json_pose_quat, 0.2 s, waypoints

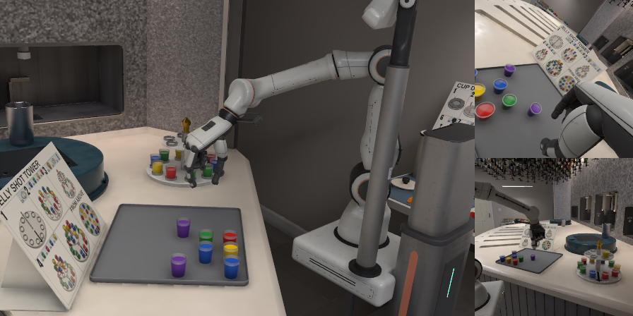R 401 364 156, 1 -1 -100, 24 97 -1, 30, tips 21 31 177, 21 102 178, 9 62 105, -14 57 94, -30 56 84. Camera -687 1247 719, 69 -64 -33, -66 -74 6
{"arm": {"position": [0.401, 0.364, 0.156], "rotation": [0.006, 0.121, 0.993, -0.003], "gripper": 0.030, "thumb": [0.021, 0.031, 0.177], "index": [0.021, 0.102, 0.178], "middle": [0.009, 0.062, 0.105], "ring": [-0.014, 0.057, 0.094], "little": [-0.030, 0.056, 0.084]}}

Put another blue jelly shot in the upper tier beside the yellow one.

{"arm": {"position": [0.358, 0.395, 0.141], "rotation": [0.002, 0.073, 0.997, 0.001], "thumb": [0.022, 0.031, 0.177]}}
